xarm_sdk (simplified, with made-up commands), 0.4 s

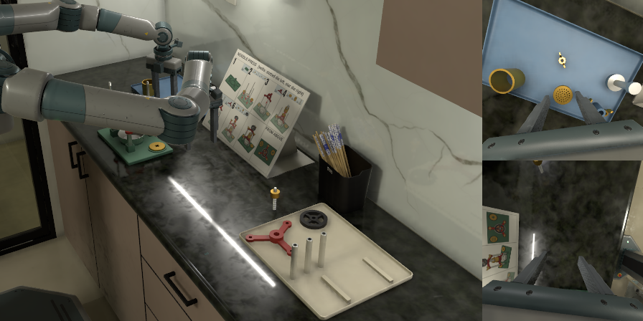R 640 -199 136, 0 0 -100, -100 3 0, 79. L 768 307 38, 0 0 -100, 50 -87 0, 65. Base. Camera -197 -1746 1140, 46 72 -52, 85 -53 1
right.set_servo_cartesian([640.4, -199.1, 135.5, -180.0, 0.0, -91.9])
right.set_gripper_position(521)
left.set_servo_cartesian([767.5, 306.7, 37.5, -179.8, 0.0, 30.0])
left.set_gripper_position(430)
base.move(0.0, 0.0, 0.0)

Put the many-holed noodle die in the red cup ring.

right.set_servo_cartesian([640.4, -199.2, 135.5, -180.0, 0.0, -91.9])
left.set_servo_cartesian([768.1, 307.3, 20.1, -179.8, -0.1, 30.0])
base.move(-0.1, -0.2, 0.0)
